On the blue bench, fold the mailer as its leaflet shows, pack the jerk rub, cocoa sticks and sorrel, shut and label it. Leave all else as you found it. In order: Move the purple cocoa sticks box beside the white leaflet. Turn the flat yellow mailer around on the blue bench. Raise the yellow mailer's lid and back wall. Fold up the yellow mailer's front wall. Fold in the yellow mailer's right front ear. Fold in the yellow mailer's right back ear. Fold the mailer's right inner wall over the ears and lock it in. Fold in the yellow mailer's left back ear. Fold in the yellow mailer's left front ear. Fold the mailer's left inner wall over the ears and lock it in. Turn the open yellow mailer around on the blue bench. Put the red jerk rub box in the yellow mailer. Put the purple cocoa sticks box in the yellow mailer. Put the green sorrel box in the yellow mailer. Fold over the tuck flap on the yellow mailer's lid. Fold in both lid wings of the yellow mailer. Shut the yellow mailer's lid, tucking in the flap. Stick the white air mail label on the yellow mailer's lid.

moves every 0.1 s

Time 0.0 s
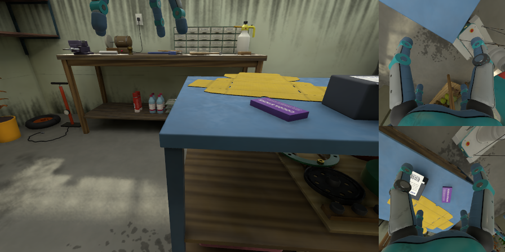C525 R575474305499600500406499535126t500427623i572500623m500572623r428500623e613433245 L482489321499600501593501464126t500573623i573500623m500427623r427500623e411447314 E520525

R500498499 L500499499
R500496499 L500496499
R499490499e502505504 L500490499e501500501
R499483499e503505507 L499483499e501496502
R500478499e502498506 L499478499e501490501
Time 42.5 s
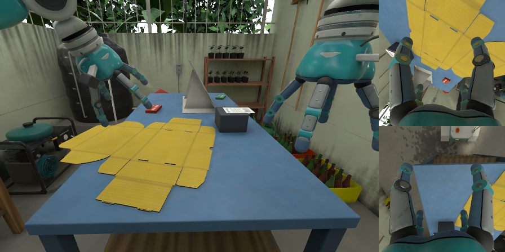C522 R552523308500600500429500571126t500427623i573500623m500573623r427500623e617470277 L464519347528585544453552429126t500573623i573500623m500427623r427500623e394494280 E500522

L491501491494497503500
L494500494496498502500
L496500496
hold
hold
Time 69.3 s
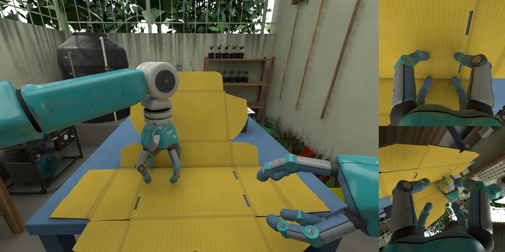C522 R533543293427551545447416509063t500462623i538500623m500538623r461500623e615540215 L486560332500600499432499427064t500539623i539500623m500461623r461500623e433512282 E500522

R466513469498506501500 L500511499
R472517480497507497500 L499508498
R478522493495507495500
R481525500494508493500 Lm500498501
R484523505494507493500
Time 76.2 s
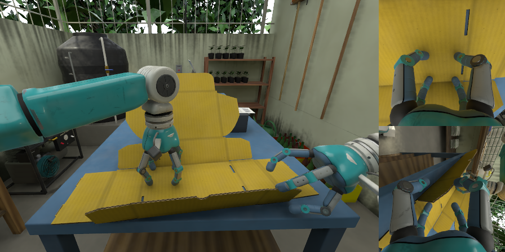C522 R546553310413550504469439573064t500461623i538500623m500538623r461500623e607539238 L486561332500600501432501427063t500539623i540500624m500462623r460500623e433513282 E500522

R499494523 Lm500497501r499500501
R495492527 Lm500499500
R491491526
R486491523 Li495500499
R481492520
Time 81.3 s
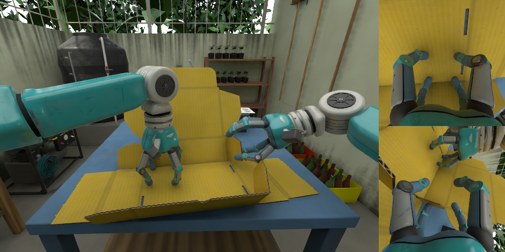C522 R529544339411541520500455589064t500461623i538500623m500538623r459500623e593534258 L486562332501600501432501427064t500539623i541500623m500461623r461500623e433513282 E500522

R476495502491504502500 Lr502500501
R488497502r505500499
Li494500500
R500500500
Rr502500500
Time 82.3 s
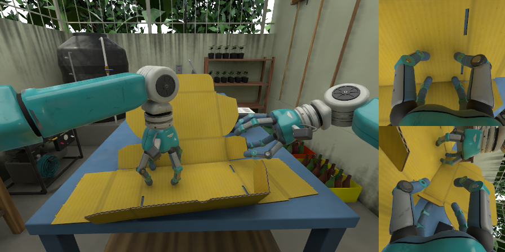C522 R538543340413546516486445582064t500461623i538500623m500538623r463500623e595531261 L486561332500600501432501427064t500539623i539500623m500461623r461500623e433513282 E500522

R539495495517482482500r498500500
R539496494517482482500
R538498495518481482500
R536502495518482482500
R533506495519482484500
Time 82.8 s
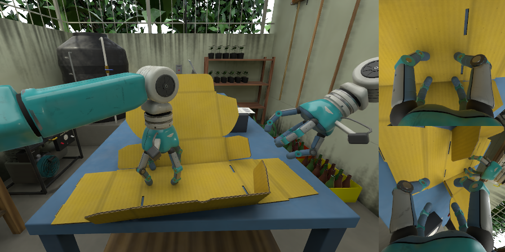C522 R556543338427568509446435553064t500461623i538500623m500538623r462500623e608522263 L486562332501600501432501427064t500539623i539500623m500461623r461500623e433513282 E500522

R529510495519482485500
R524513496517484487500 Lm500501500
R519514497514488490500 Li496500499m500500499
R510516498509493494500 Lm500500499
R502517499504497498500 Lm500500501
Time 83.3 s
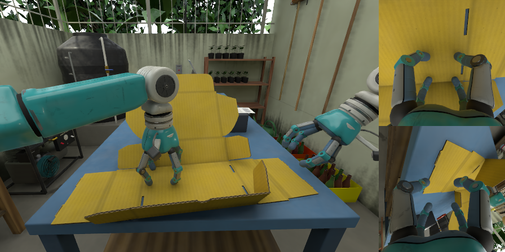C522 R568552336440579513423438518064t500461623i538500623m500538623r461500623e615521258 L486562332500600501432501427064t500539623i538500623m500461622r461500623e433513282 E500522

R497517499 Li497500500m500500501
R496516499500500500500
R497509500
R499503500 Li499500501
Li500500501
hold
Rt500497501 Li501500501
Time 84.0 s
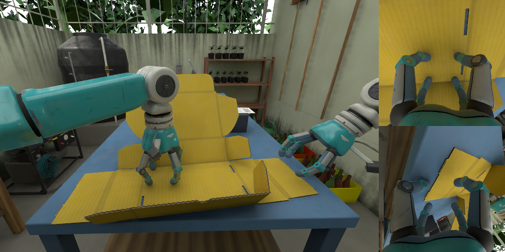C522 R567557335440579514423438517062t500463623i538500623m500538623r461500623e613523257 L486562332500600501432501427064t500539623i536500623m500461623r461500623e433513282 E500522

R495500499
R491500499t500496501 Li502500501
R488501498 Lr502500501
R488501498 Li503500501
R489501498t500496501 Lm500500501
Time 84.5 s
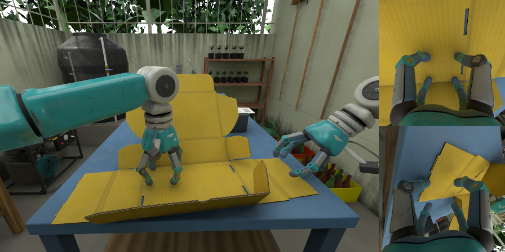C522 R564557335440579514423439517062t500463623i538500623m500538623r461500623e612524258 L486562332500600501432501427064t500539623i536500623m500461623r461500623e433513282 E500522

R489501498 Li504500501
R490502498
Li505500501
R494501499 Lm500500501
R494499499t500501500 Li506500501
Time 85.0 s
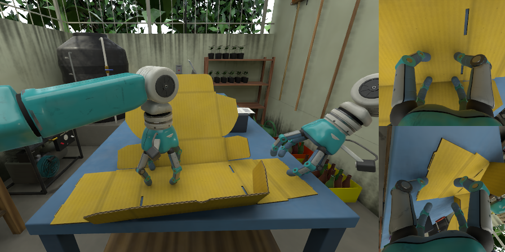C522 R562556335441580514422440517068t500457623i538500623m500538623r461500623e612524258 L486562332500600501432501427064t500539623i537500623m500461623r461500623e433513282 E500522

R495497498t500502500
R495496498t500504500 Li507500501
R496494499t500506500
R496492500t500508500
R496490500t500509499 Li507500501
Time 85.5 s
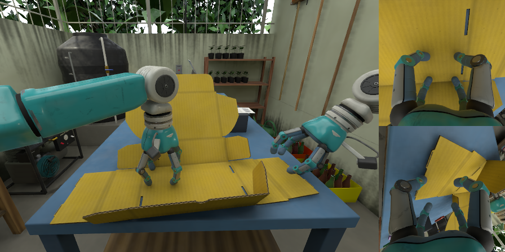C522 R561554334441579514422439517070t500455624i538500623m500538623r461500623e612524258 L486562332500600501432501427064t500539623i538500623m500462623r461500623e433513282 E500522

R495489500t500510499
R492486500t500511499
R488483500t500512499 Lr503500500
R483482499t500513498
R478483498t500514498
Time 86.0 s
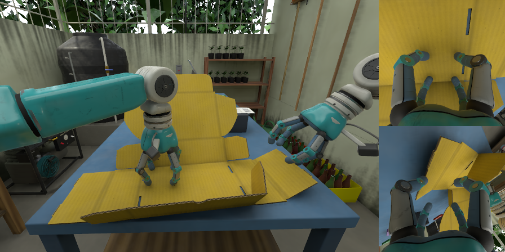C522 R558547334441580514422440517068t500457623i538500623m500538623r461500623e612522260 L485562332500600501432501427062t500539623i540500623m500463623r462500623e433513282 E500522

R473486497t500514498 Lm500498502
R473489497t500513498 Lm500496502
R490495499t500511499 Lm500495502
R511501503t500505500 Li504500501m500494502
R526505505t500497501 Lm500493502r501500501
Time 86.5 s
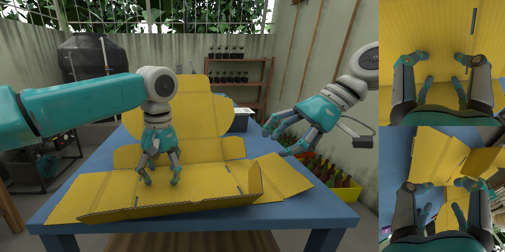C522 R556543334440579513423439517054t500471621i538500623m500538623r461500623e611521262 L485562332500600501432501427060t500539623i540500623m500465623r462500623e433513282 E500522

R531507504t500492501 Lm500492502
R531509504t500491501 Lm500491501
R527510503 Li503500501m500490501
R517506502
Lm500490501r500500501
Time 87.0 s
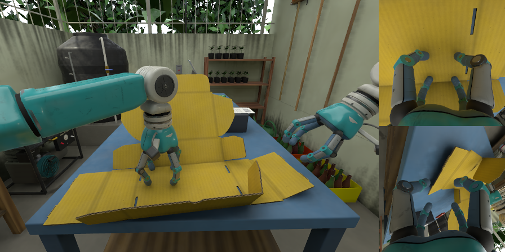C522 R568547335440579514423438517063t500462623i538500623m500538623r461500623e615520259 L485562332500600501432501427063t500539623i540500623m500463623r462500623e433513282 E500522

Li503500501m500490501r500500501
Lr499500500
R501499499499500499500t500495500i505500500m500505500r496500500 Li502500501
R506500494496504495500t500487500i513500500m500513500r487500500 Lm500492501
R512502487493508491500t500479500i521500500m500521500r479500500
R515503483491510490500t500475500i525500500m500525500r474500500
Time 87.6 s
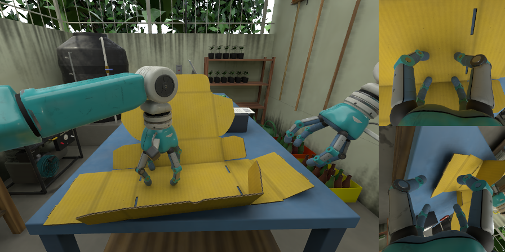C522 R571548332446583512420445525085t500450623i549500623m500549623r451500623e618519257 L485562332500600501432501427065t500539623i540500623m500461623r462500623e433513282 E500522

R515503483491510490500t500481500m500519500r481500500
R514502484491510489500
R514503484491509489500
R515503484491509490500
R514503483491510490500t500501500i501500500 Li502500501
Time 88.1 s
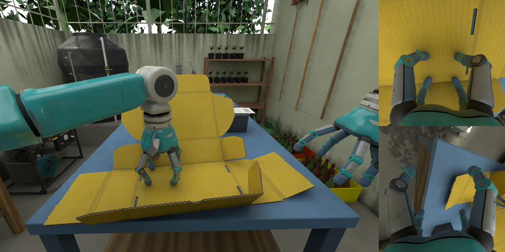C522 R579550323465594505418467547123t500431623i567500623m500568623r432500623e623517254 L485562332500600501432501427065t500539623i539500623m500461623r461500623e433513282 E500522

R513504484492510489500 Lm500493502
R511505486493508489500 Li501500501
R508510491495506489500
R504515495497503489500
R500519497499501488500 Li501500500
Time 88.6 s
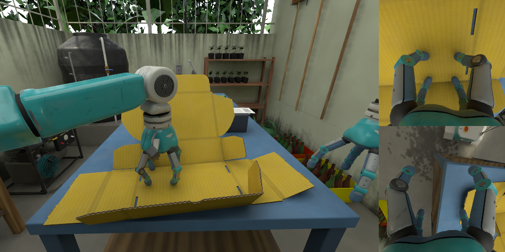C522 R585555316485599498421490561122t500432623i568500623m500568623r432500623e624516254 L485562332501600501432501427065t500539623i539500623m500461623r461500623e433513282 E500522

R498519499501500489500
R498511500502500493500
R499503501 Lr499500501
R500500501 Lm500494502
hold
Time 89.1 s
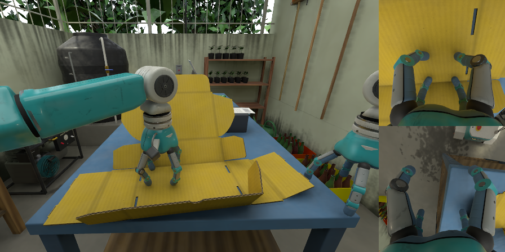C522 R584561316497600500421497561122t500432623i568500623m500568623r432500623e622517254 L485562332501600501432501427065t500539623i540500623m500461623r461500623e433513282 E500522

R499499500
R491497499499500503500
R483495498498500506500 Li500500501m500494501
R480494498499500508500
R478493497499499510500
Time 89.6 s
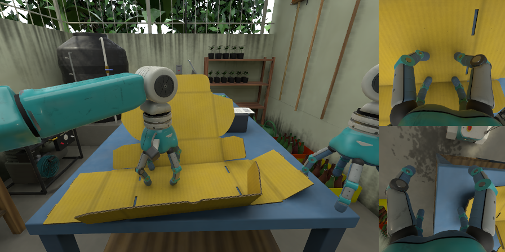C522 R578558315487599499422491562116t500432623i568500623m500562625r432500623e621518255 L485562332500600501432501427065t500539623i539500623m500461623r461500623e432513282 E500522

R476489496498499515500m500508498
R476486497498499518500m500508497
R476485498501498515500m500508497
R475483498506498510500m500507497
R474483497509499506500e494510495
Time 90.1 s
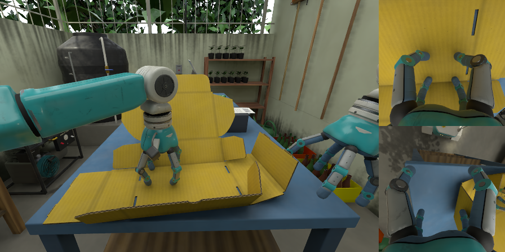C522 R565550314464593503426469559123t500432623i568500623m500568623r432500623e619522253 L485562332500600501432501427065t500539623i539500623m500461623r461500623e433513282 E500522

R473485498511500505500m500504499
R471490498512499505500
R469494499513499504500
R469497499513499503500m500502500
R470499499511499504500m500501500 Li501500500
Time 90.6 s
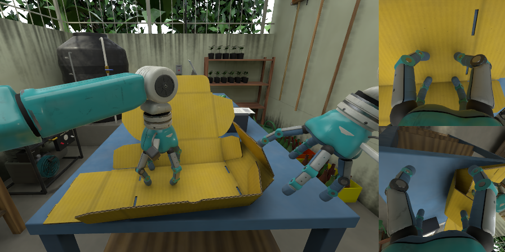C522 R549546313456587524428450549126t500432623i568500623m500572622r432500623e615528250 L485562332500600501432501427065t500539623i539500623m500461623r461500623e433513282 E500522

R472503499509499503500m500499500 Lm500495501
R474506499508499503500m500498501
R475508499507499503500m500497501 Lr501500500
R477508499506499502500m500496502
R485505499504499501500m500494502
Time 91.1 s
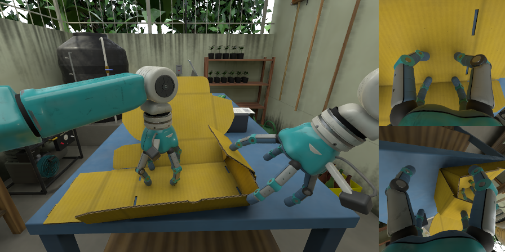C522 R536549313451580534431440541126t500432623i568500623m500572622r432500623e609534247 L485562332500600501432501427065t500539623i539500623m500461623r461500623e433513282 E500522

Rm500494502
Rm500493502
Rm500493502
Rt500504500i496500500m500491501r504500500
R499501502500499502500t500512500i488500500m500485501r512500500
R497502504501497504500i488500500
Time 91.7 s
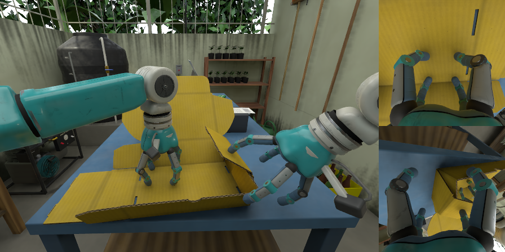C522 R535549313448578535432438539113t500440623i562500623m500565622r439500624e608535246 L485562332500600501432501427065t500539623i539500623m500461623r461500623e433513282 E500522

R496502506502497505500t500508500i502500500m500486501r510500500
R496502506502497505500t500505500m500492501r504500500
R496503506502497505500m500492501r503500500 Li500500501
R495503506502497505500t500499500i497500500m500496501r501500500 Lm500496502
R495502506502497505500t500502501i481500502m500483501r515500500
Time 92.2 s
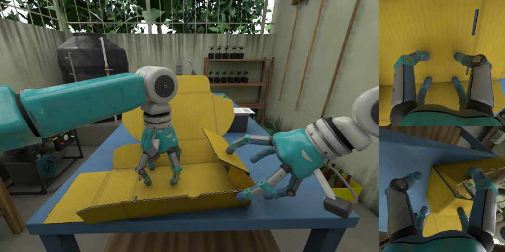C522 R532550316438571535437429532099t500445623i565500623m500558623r446500623e608536244 L485562332500600501432501427065t500539623i539500623m500461623r461500623e433513282 E500522

R495501506501497505500t500516500i462500499m500465497r532500495
R495500507501497505500t500530496i446500491m500450488r546500486 Lr502500500
R496501507501497504500t500527496i451500489m500454487r538500486
R497503506501497504500t500487500i512500499m500514501r474500504
R495503507501497504500i516500498m500523501r465500504
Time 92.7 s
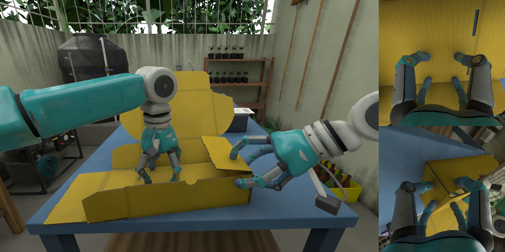C522 R530549318430563533442423527051t500469622i540500624m500534622r476500619e607537244 L485562333501600501432501426065t500539623i537500623m500460623r461500623e432513282 E500522

R494503505i519500498m500528500r459500502 Li503500500
R497501503500499501500i511500499m500520498r483500499 Lm500497501
Ri502500500m500511498r498500500
Rt500499500i497500501m500504499r505500501
Ri496500501m500499500 Li503500500m500498501
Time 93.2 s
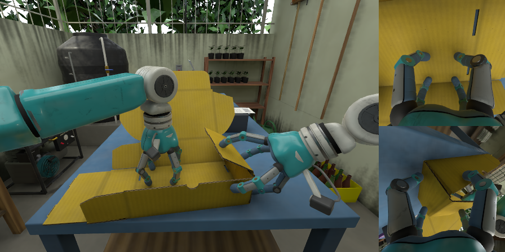C522 R528550319428561532444421525104t500447623i556500623m500564621r445500623e606537244 L486562332501600501432502427065t500539623i538500623m500460623r462500623e433513282 E500522

Ri496500501m500496501r503500500 Li503500501
Ri495500501m500494502 L499501498
Rm500492502 L499490498i503500501r500500501
Ri494500500m500490501 L494479497500500498500m500499501
Rm500489501 L486472496504499492500i499500500m500502500r499500500
Ri495500500m500488501 L473473492509497485500m500503499
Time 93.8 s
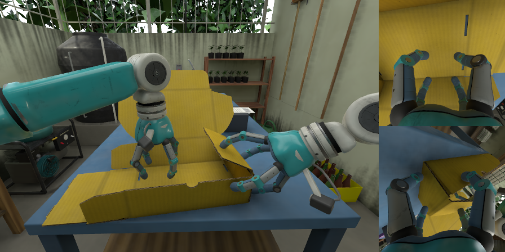C522 R528550319428561532444421525100t500447623i554500623m500560622r447500623e606537244 L483555331506600503433506426067t500539623i541500624m500458624r462500624e427513281 E500522

Rm500488501 L462473489512495479500
Ri496500500m500488501 L456473487514495475500
Rm500488501 L455474488515495474500
Rm500488501 L460477499513495473500
L468482515510496471500
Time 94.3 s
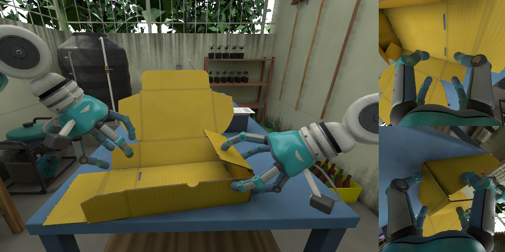C522 R528550319428561532444421525095t500447623i553500623m500555623r447500623e606537244 L464542327542587526449547428064t500539623i539500624m500461623r461500623e395525260 E500522

Rm500489501 L474486530508497469500
L477489539506497468500
L483493541505497470500
L490499541504497474500
Rm500490500 L503501533503498483500
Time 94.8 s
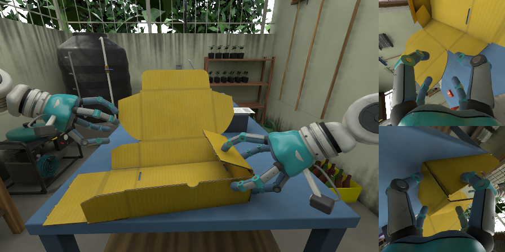C522 R528550319428561532444421525093t500447623i553500623m500553623r447500623e606537244 L452535348581544539493574433064t500539623i539500624m500461623r461500623e398530257 E500522

L518502520502499493500
Ri497500501 L528502510
L531500505
L523499502
hold
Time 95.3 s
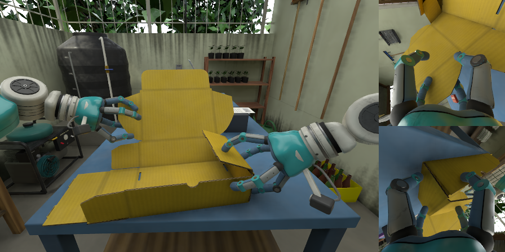C522 R528550319428561532444421525092t500447623i553500624m500552623r447500623e606537244 L464536354583538541498575434064t500539623i539500624m500461623r461500623e407530262 E500522

Ri498500500m500492501 L502499499
hold
hold
Rm500493500 L500496494503501501500
L501492486507502504500
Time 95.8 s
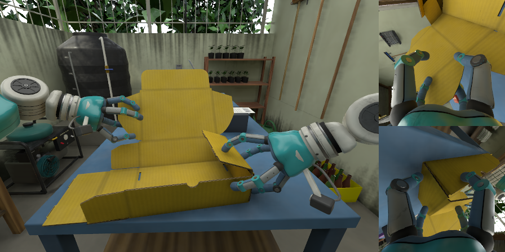C522 R528550319428561532444421525091t500447623i553500623m500552624r447500623e606537244 L465536353583538541497576436064t500539623i539500624m500461623r461500623e407531261 E500522

L501492480511504506500
Rm500494500 L502494477515507508500
L502496477518509509500
Rm500495500 L502497477519509509500
Ri499500500 L502499477520509509500
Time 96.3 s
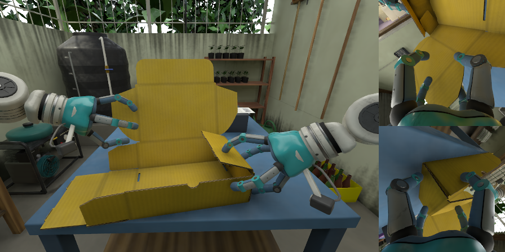C522 R528550319428561532444421525091t500447623i552500623m500551623r447500623e606537244 L465533342583538542478590461064t500539623i539500624m500461623r460500623e401535253 E500522

Rm500496500 L501501477520509510500r502500500
L501503478520509510500
Rm500497500 L501503478519510510500
L501502483514508507500
Ri499500499m500497500 L500500492507503503500
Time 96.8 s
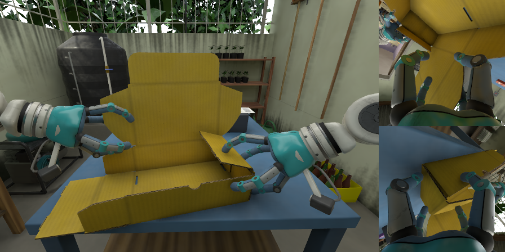C522 R528550319428561532444421525091t500447623i552500623m500552623r447500623e606537244 L466535330583538542459591499064t500539623i539500624m500461623r460500623e397537244 E500522

Rm500497500 Lr503500499
Rm500498500
Ri500500501
Ri500500501
Lr501500500
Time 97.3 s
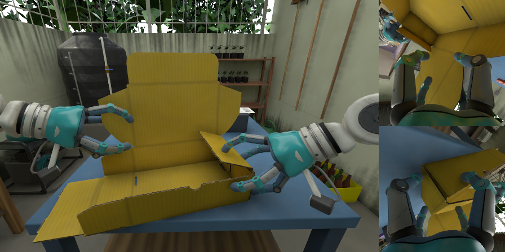C522 R528550319428561532444421525092t500447623i553500623m500552623r447500623e606537244 L466535330582538542459591499064t500539623i539500624m500461623r462500623e396538243 E500522

R499499500499500498500t500509500m500499500r508500500
R497500500496499495500t500512500r512500500
R496501501495499494500m500499500r512500500 Lr500500501
R496501502494499493500t500506500m500499500r512500500
R496501501494499493500t500506500r512500500
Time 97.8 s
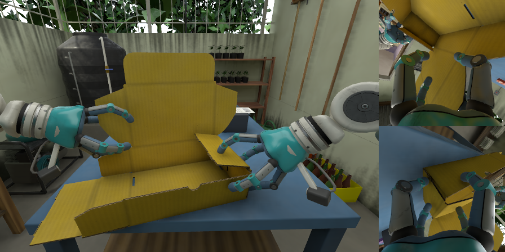C522 R527551319433570526437429530081t500459623i553500623m500554623r461500623e605535249 L466535330582538542459591499064t500539623i539500624m500461623r461500623e396538243 E500522

R497501502494499493500t500511500r512500500
R497501501493500492500t500507500m500498501r509500500
R498501500492501490500t500504499i490500500m500486501r506500498
R499502499491502489500t500500499m500484501
R500503499491503489500m500485500r504501498
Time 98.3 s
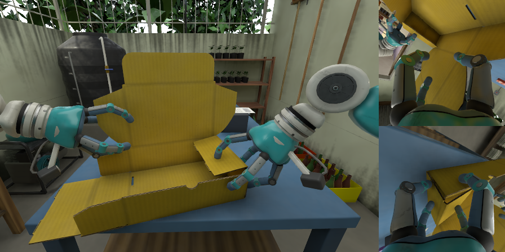C522 R527552319445581517428443538071t500466623i549500623m500550623r469500623e602530258 L466535330582538542459591499064t500539623i539500624m500461623r461500624e396538243 E500522

R501503499492504489500t500500499m500492500
R501503499494503488500
R501502499496503488500
R501502498498503489500 Lr500500499
R502502498500502489500t500506499i492500499m500491499r505500499
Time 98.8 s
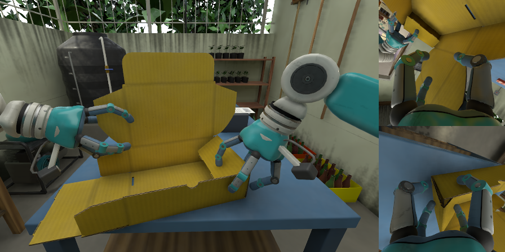C522 R528554318465593511420464548066t500466622i544500623m500545623r472500621e598526265 L466535330582538542459591499064t500539623i539500624m500461623r462500623e396538243 E500522

R502502498500502489500
R501501498500502489500i493500499m500491499r506500499
R501501497501502490500t500503500i494500499m500491499r506500499
R502501496501502491500t500503500i493500500m500490499r506500499
R503501496501502492500t500506499i490500499m500487498r509500498
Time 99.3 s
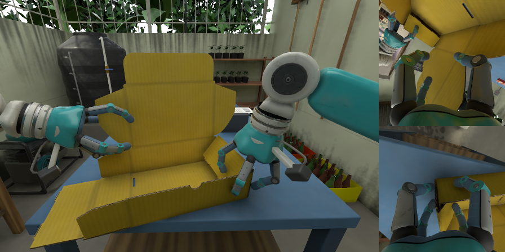C522 R529555317483598514416479550052t500473621i538500622m500539623r477500621e595523269 L466535330582538542459591499064t500539623i539500624m500461623r461500623e396538243 E500522

R503501496502502493500t500507499i489500498m500486498r511500497
R503501496502501493500t500508498i488500497m500486497r512500496
R502500497501501494500t500508498i488500497m500486497r513500496
Rt500508498i487500497m500486496r513500495
R500499499t500507498i488500497m500484496r514500495 L500499499
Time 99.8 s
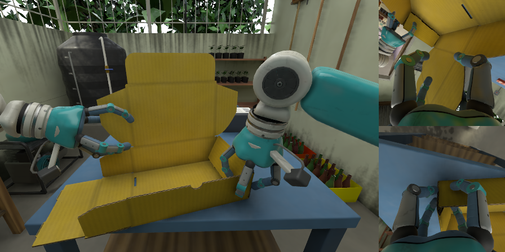C522 R530556316493598516415485551037t500481620i530500621m500532622r483500620e594522270 L466535330582538542459591499064t500539623i539500624m500461623r461500623e396538243 E500522

Rt500507498i488500497m500483495r514500494
Rt500507497i488500496m500482494r515500492
Ri487500496r516500492 Lr501500501
Ri489500497m500485495r514500493
Rt500502499i495500499m500491497r509500496
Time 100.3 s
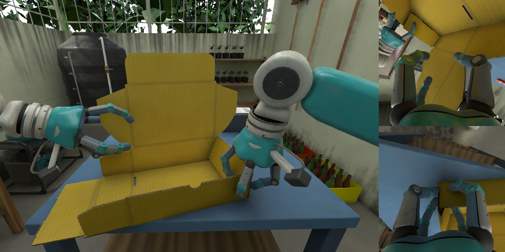C522 R530556316492598516415485551033t500483620i527500621m500530622r485500620e594522270 L466535330582538542459591499064t500539623i539500624m500461623r460500624e396538243 E500522

R500499499500500500500i494501499m500489497 L498499499t500496500i495500499m500504500r501500500
R501499499500496500500t500510495i482501493m500478491r520501488 L487499498t500495500i494500499m500505500r500500499
R502500499500492500500t500511494i481501492m499477490r521501487 L475498498t500495500m500505500
R502500499500490499500t500511494i481501491m499476489r522501486 L470498497t500495500i495500500m500505500
R502499499500490499500i482500491r519500487 L474497494501501501500t500495500i495500500m500505500
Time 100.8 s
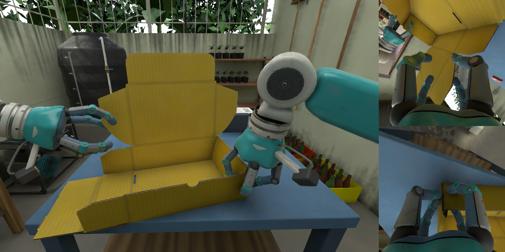C522 R531556316491598515410485542021t500491616i521500619m500525620r490500618e595521270 L457535330582538542459591499054t500533623i534500623m500466623r460500623e392536241 E500522

R502499500500490500500i486500493m500481491r516500489 L492491482503504507500t500495500m500505500
R503499500500490500500t500498501i494500498m500487495r510500494 L512484471506507513500t500495500i495500500m500505500
R504499499500490500500t500484508i510500506m500503504r484500506 L525481465508509516500t500495500i496500500m500505500
R502499498500490500500i508500507m500500504r480500507 L530482469508509515500t500495500i496500500m500505500e498494508
R501499499500494500500t500488506i508500507m500499504r478500508e501501498 L537491487507507511500t500495500i496500500m500505500
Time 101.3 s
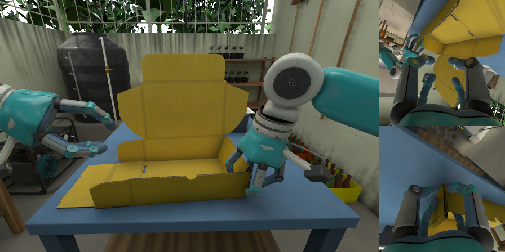C522 R532556316488598513404485523034t500480622i524500623m500527624r480500622e598520271 L465528315577552537439578517038t500525623i527500623m500474623r460500623e387533240 E500522

Ri501500502m500496502r484500504 L543499507507506507500t500495500i496500500m500505500
Rm500495501r490500502 L546504518507505504500t500495500i496500500m500505500
Rm500495499 L547505522507505503500t500495500i496500500m500505500
R500499499i498500499m500495499r499500500 L547506522506505503500t500495500i496500500m500505500
Rm500495498r502500500 L547506523506504503500t500495500i496500500m500505500
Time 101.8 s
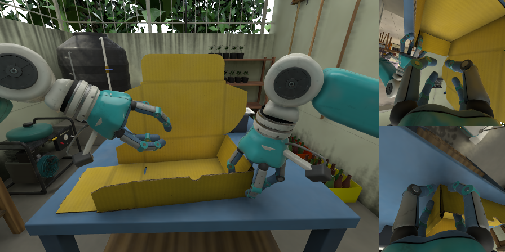C522 R532556316488598513404485523034t500478623i523500624m500524625r468500625e598520270 L490531325576554536436570532023t500517623i521500623m500481623r460500623e402533256 E500522

Rm500495498r504500499 L547507523507504503500t500495500i495500500m500505500
Rr506500499 L547506522507504503500t500495500i495500500m500505500e539495523
Rm500495498r507500499 L547506522506504503500t500495500i495500500m500506500e540493522
Rm500495497r508500498 L546506522506504503500t500495500i495500500m500506500e539490521
Rr509500498 L543507519505504502500i495500500m500506500
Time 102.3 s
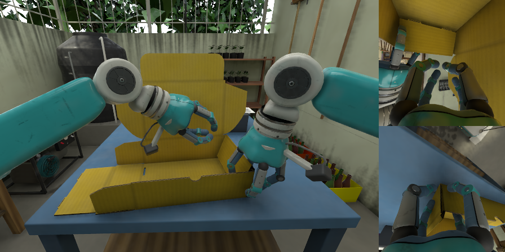C522 R532556316488598513404485523032t500478623i523500623m500523624r472500624e598520270 L515535338576553536435562545008t500510623i515500623m500488624r460500623e422528269 E500522

Rr509500498 L539508516504503502500i495500500
Rr509500498 L533509511i495500500
Rm500496498r509500498 L527508507t500499499i498500499m500503498r501500500
Rr508500497 L516505503t500491495i489500493m500513492r514500498
Rr508500497 Lt500500501i497500500m500501500r503500500
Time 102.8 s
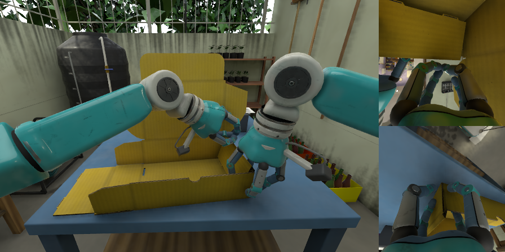C522 R532556316488598513404485523032t500478623i523500623m500523623r476500624e598520270 L529540343576554536435560547000t500506622i509500621m500495621r465500622e437524274 E500522

Lt500502501r504500500
Rr507500497 Lr503500501
hold
hold
R500498498 Lr504500500
